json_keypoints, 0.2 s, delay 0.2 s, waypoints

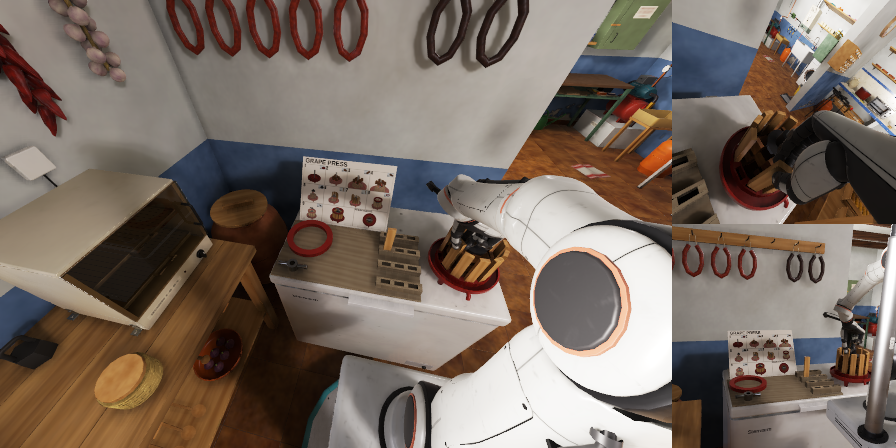R 559 -136 1058, 3 -2 -100, 51 -86 3, 8, tips 21 52 176, 33 82 178, 9 82 177, -15 61 80, -31 59 73. Base. Head 12 46. Camera 20 173 1637, 68 14 -72, 20 -98 0
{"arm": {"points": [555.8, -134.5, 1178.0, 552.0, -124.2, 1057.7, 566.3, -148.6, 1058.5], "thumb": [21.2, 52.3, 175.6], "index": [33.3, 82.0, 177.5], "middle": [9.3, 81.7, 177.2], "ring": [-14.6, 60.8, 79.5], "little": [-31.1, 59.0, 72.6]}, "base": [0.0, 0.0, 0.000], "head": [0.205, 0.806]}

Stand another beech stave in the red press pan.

{"arm": {"points": [555.6, -135.4, 1173.4, 554.4, -128.1, 1053.2, 564.5, -145.3, 1053.8], "thumb": [23.1, 73.3, 167.7], "index": [31.4, 71.1, 173.6], "middle": [8.4, 70.8, 172.2], "ring": [-14.9, 60.6, 79.5], "little": [-30.2, 58.7, 73.2]}, "base": [-0.1, 0.0, -0.001], "head": [0.204, 0.806]}
